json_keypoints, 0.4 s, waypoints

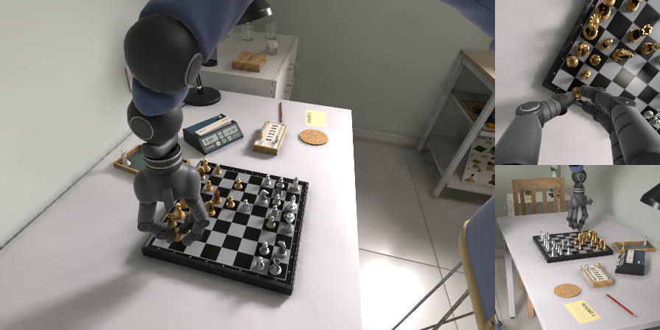R 690 41 65, 0 0 -100, -82 -57 0, 7, tips 0 -15 176, 15 12 178, -15 19 178. Camera 442 338 532, 26 -74 -62, -93 -36 4
{"arm": {"points": [690.7, 41.4, 185.0, 701.4, 49.0, 64.9, 678.9, 33.4, 65.0], "thumb": [0.0, -14.6, 175.9], "index": [15.2, 12.0, 178.0], "middle": [-15.2, 18.7, 178.2]}}

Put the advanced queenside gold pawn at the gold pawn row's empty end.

{"arm": {"points": [689.9, 41.6, 166.9, 699.9, 48.8, 46.8, 678.8, 34.1, 46.9], "thumb": [0.0, -13.2, 175.7], "index": [15.2, 10.2, 177.7], "middle": [-15.2, 18.9, 177.5]}}
